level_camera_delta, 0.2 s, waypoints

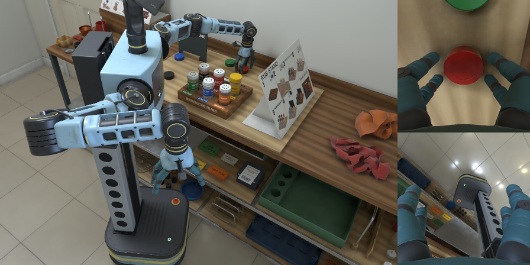R -45 713 579, 0 100 0, -97 0 -23, 112, tips 19 -66 131, 19 66 131, -19 66 131, -19 -66 131. L 270 931 1564, 0 100 0, 70 0 72, 64, tips 19 40 131, 19 -40 131, -19 -40 131, -19 40 131. Base. Camera 966, 1 67 74, 100 -2 0

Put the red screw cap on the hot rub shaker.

R500500500500500500500t500500500i500500500m500500500r500500500 L500507500500500500501t500500500i500500500m500500500r500500500 B500500500
